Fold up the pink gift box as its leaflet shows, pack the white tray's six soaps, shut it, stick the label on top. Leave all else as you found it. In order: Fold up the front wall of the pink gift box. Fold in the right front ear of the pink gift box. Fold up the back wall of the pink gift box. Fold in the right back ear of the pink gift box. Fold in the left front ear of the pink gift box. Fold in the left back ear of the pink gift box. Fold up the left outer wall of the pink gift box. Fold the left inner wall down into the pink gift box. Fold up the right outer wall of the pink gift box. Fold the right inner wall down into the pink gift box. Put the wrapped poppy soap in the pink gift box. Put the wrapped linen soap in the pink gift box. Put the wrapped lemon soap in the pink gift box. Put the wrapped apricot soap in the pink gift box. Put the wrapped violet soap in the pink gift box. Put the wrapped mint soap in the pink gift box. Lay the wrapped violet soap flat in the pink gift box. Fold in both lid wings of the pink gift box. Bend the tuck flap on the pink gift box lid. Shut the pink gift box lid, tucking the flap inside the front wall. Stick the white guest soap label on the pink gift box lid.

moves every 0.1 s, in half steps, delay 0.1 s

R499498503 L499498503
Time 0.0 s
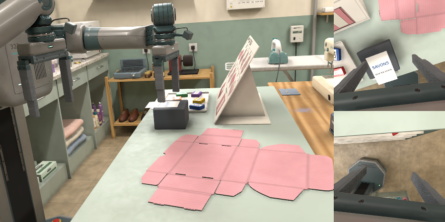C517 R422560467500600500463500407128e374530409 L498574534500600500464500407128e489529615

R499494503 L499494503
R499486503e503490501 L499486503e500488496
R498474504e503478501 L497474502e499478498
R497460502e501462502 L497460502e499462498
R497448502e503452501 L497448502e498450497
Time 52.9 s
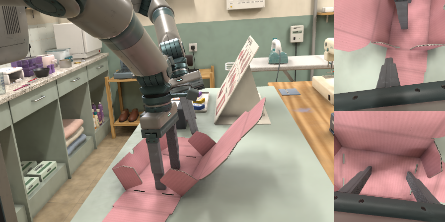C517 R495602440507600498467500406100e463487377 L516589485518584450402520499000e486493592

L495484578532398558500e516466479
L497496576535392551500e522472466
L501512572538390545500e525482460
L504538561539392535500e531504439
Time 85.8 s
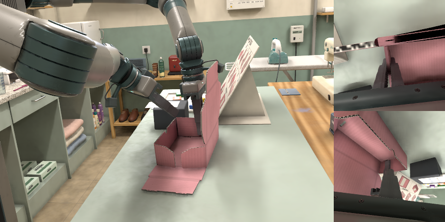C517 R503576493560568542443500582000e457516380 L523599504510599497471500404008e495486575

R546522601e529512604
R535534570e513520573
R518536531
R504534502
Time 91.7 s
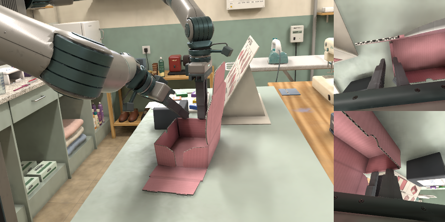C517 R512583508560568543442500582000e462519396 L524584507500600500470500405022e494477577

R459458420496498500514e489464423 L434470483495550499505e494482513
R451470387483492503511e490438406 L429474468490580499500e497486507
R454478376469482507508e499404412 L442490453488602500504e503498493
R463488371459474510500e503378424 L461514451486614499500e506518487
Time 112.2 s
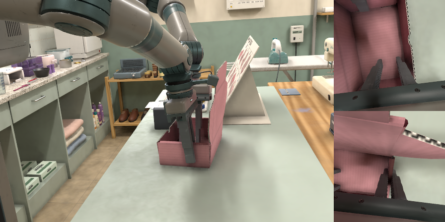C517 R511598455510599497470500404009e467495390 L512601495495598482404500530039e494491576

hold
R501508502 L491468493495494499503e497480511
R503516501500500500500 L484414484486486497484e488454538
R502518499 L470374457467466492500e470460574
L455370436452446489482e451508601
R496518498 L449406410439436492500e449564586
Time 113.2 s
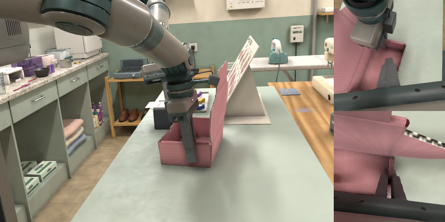C517 R511598455510599496470500404009e467495390 L501578475517582446402508482000e485499593

L482530415467478503500
L493534465
L499534494
L500532504
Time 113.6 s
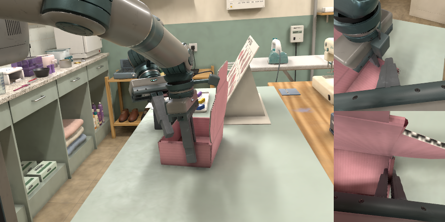C517 R511598455510599497470500404009e467495391 L498582459525569432406500465000e481520588

L502530508
L502534511
hold
R496514498500500500515
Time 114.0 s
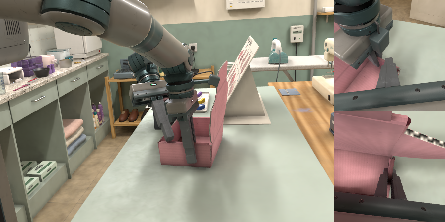C517 R511599455510599496471500404009e467495391 L498584459526567430406500465000e479522589

hold
R502506499502500499485
hold
R499498498500500500494
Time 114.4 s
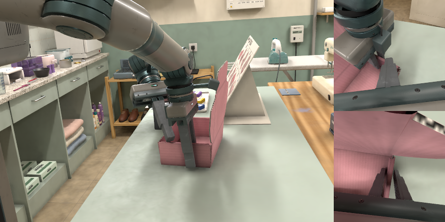C517 R511601455510599496471499404019e467497391 L498584460526566429406499465000e478522590

R499498498500500500500
hold
hold
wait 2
R499500498500500500509
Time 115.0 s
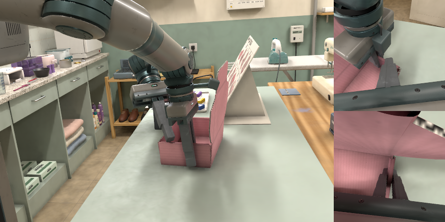C517 R511601455510599496471499404013e467496391 L498584460526566430406499465000e478522590

hold
hold
hold
R497484499
R497452499
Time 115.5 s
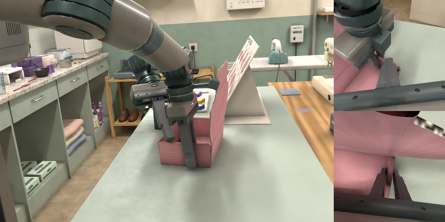C517 R511601455510599496471499404022e467496391 L498584460526566430406499465000e478522590

R497420499503500505500
R496402498505500516500
R494414494508500521500
R494446485505500516500
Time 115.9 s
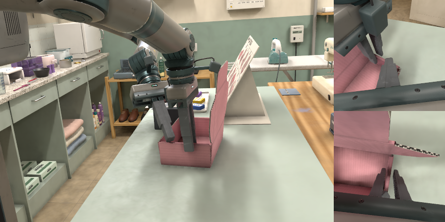C517 R510588455505600498471500404022e467490389 L498584460526566430406499465000e478522590

R493486484
R495516487
R496532493
R498536497
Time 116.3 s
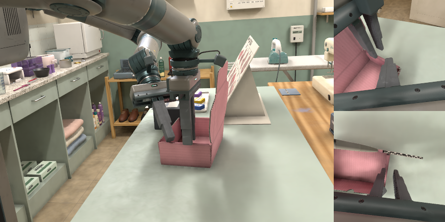C517 R510585453500600500471500404022e466487386 L498584460526566430406499465000e478522590

R499528498
R499528498
hold
hold
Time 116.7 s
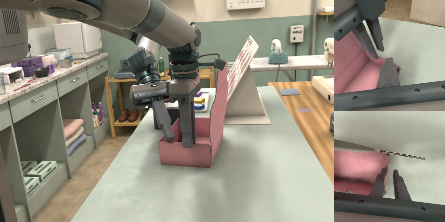C517 R510586453501600500471500404022e466489386 L498584460526566430406500465000e478522590

R499504498 L500512500
R500482500498500501511 L501494497
R506476510 L502476496e522470489
R511482522 L502458503507498503514
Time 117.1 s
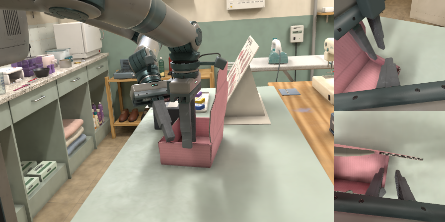C517 R510585454500600500471500404033e466488387 L499583459526568431407499464000e479521589

R507506519 L504448549511486514509
R500532512 L509452602518472531503
R497552502 L518458640525460541500
R497554499500500500486 L524464653529456545510e484402568
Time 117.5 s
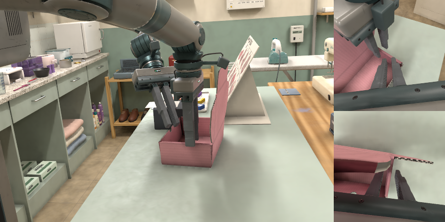C517 R511588456500600500471499404033e467491390 L501575473524577441413490452015e480509596

R499538498 L527468654531452544500e482408560
R499520498502500499480 L527468654532450542507
L516468656531446537500
L500466656534444533508
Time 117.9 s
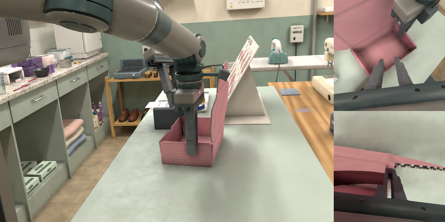C517 R512593456499600500471500404009e467494391 L505570497518589459432482429030e477497605

R496502498499500498500 L472464652535444531500
R496502498499500498497 L445460642535442528507
R493502492499498498500 L420458631537442522500e467460538
R487502487499494498500 L408458615536444518500e474466527
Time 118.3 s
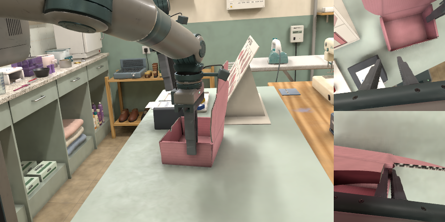C517 R512593456500600500471500404009e467494391 L500564523512598483463488408045e470489614

R478502476499490498500 L429470577526460512500e484476516
R472502468499486498500 L460484538516480507500
R469502463500484500500 L486496511
R469502463499484498500
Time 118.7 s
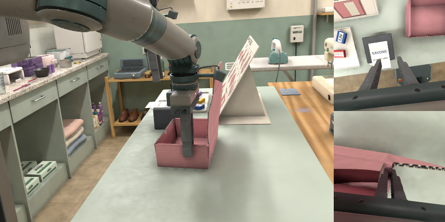C517 R508593453500600500476500403009e466493387 L490560535508600498484499401045e465484619

R472502468499486498500
R477502477497488499500
R485502486
R491502493499496498523
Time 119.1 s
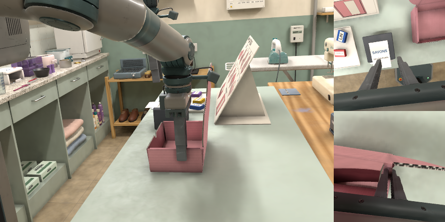C517 R504593448500600500484500401009e464492381 L490560536507600499484500401045e466484618

R495502496
R496502498500500500500
hold
R497492499
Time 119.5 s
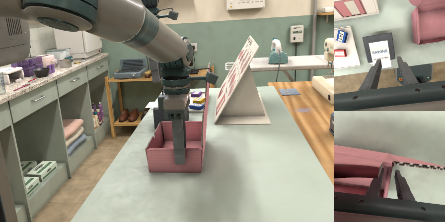C517 R504594448500600500485500401032e463492380 L490560536507600499484500401045e466484618

R497464499
R494432494
R474402471499500498505e485428455
R446390441501500497500
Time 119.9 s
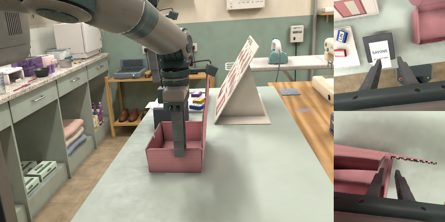C517 R503587447500600500485500401034e463489379 L490560536507600499484500401045e466484618

R422402409500500496500
R411418385
R408438369499500498500
R413450361499500498504e396458376
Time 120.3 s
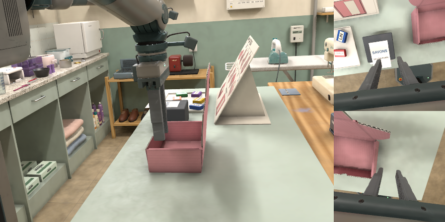C517 R491570432503600500485500401037e455476363 L490560535507600499484500401045e466485618

R418460355499500498500
R423468351499500498500
R427474346
R431478341499500498504e355492400
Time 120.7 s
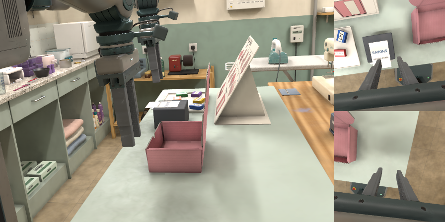C517 R476563404505600500485500401041e428470336 L490560536507600499484500401045e466485618

R434480342
R437482351498502497500
R455490397
R477492449
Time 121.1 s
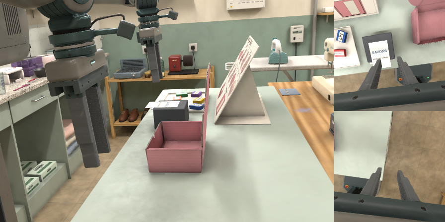C517 R466560378507600499484501401045e402470322 L490560535507600499484500401045e466484618

R495496487
R500498500
hold
hold
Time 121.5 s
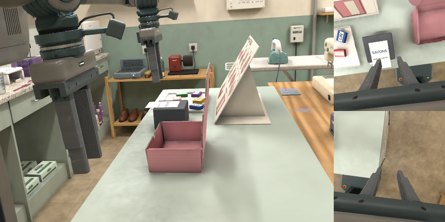C517 R465560377507600499484500401045e400470321 L490560535507600499484500401045e466484618

hold
R495498499
R495498499 L497496499
hold
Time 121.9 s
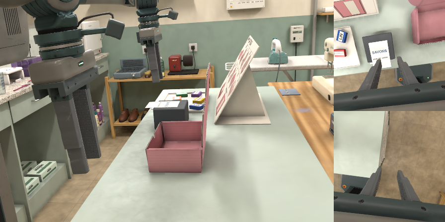C517 R465560376507600499484500401045e400470321 L490560535507600499484500401045e466484618

hold
hold
B499501502
B497507513
R497496502 B493516531
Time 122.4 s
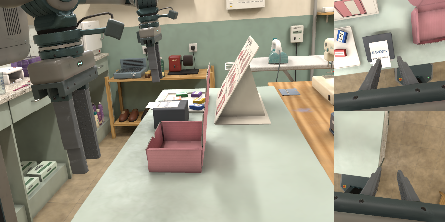C517 R465560376507600499484500401045e400470321 L490559535507600499484500401045e466484618

B489525548
B487530556
L496502512 B487530556
B489525547
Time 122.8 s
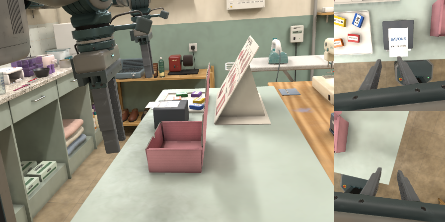C517 R475560400507600500497500400045e419470337 L480559561507600500496501400045e445484641

B493516531
hold
hold
hold
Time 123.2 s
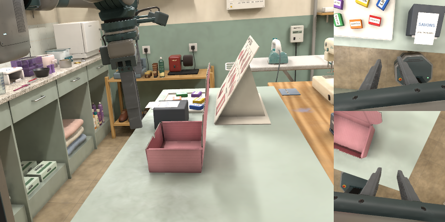C517 R481559420507600500506499400045e430470351 L470560580507600500506500400045e430484655

hold
hold
hold
hold
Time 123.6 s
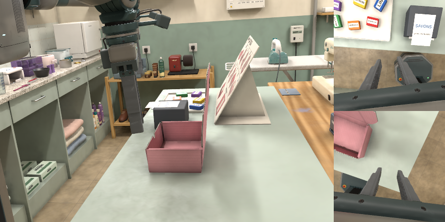C517 R482560418507600500506500400045e431470350 L471559579507600501506501400045e429484655

hold
hold
L532512511498520501500
L563524528497544502500
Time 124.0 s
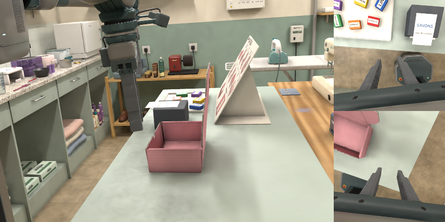C517 R482560419507600500506500400045e431470351 L471559580507600501506500400045e429484655

L578530537495570503500
L572528534495586503500
L566524528493594500500
R497498499 L562522526490598499500
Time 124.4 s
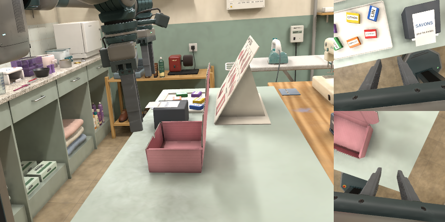C517 R482559419507600500506500400045e431470351 L482564585504600496471497404045e430485655

L561522524489598497500e517506490
L559524525490598494500e521504488
L559526525489598493500
L558528526488598491500
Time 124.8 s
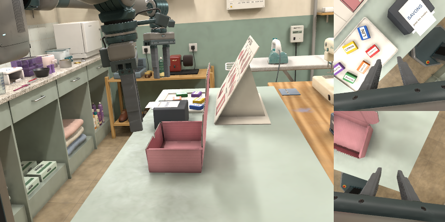C517 R481559419507600500506500400045e431470351 L495569590499599488418492443045e433487653

L554536524487598489500
L548544522486596488500
L537562515485588486500
L526572512486576488500e524534478
